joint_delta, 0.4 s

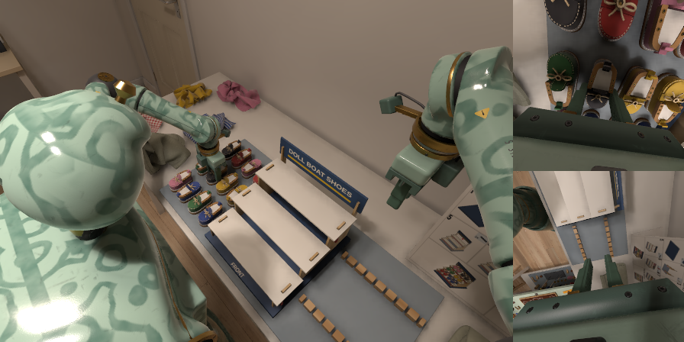R joints 144 38 -112 86 -100 124 -88, 504 -231 411, 0 0 -100, 100 0 0, 23. L joints 102 60 -117 111 102 -78 74, 445 312 41, 0 1 -100, -3 -100 -1, 39. Torso joints 263. Base. Camera 145 -281 799, 42 50 -76, 75 -66 -2

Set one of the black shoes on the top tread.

R500500500501500500500500 L545511509526551449518494
